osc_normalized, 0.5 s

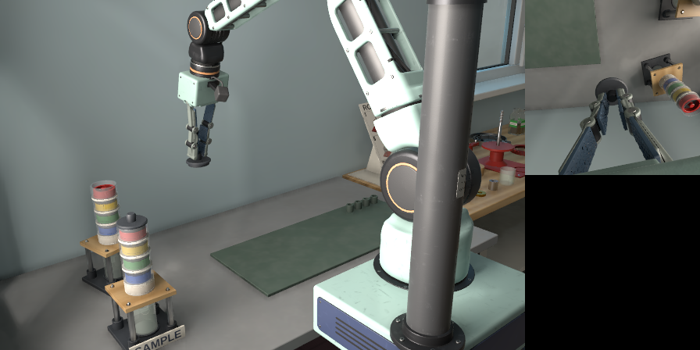R 623 50 1086, 23 4 -97, -20 98 -1, 17. Base. Camera -412 620 1436, 76 -55 -34, -60 -80 -3

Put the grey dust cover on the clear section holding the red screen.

[0.294, 0.677, 0.006, -0.001, 0.001, 0.043, 0.81, 0.000, 0.000, 0.000]
